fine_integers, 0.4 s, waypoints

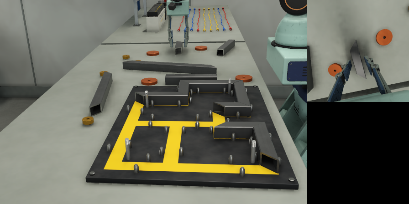R 423 -448 890, 0 0 -100, 100 2 0, 50. Base. Camera 328 1170 1251, 13 -92 -37, -99 -12 -5
42341,-44776,89050,-22003,-22401,-40,4961,0,0,0

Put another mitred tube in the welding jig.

42354,-44771,89069,-22009,-22405,-40,12,1,48,-1
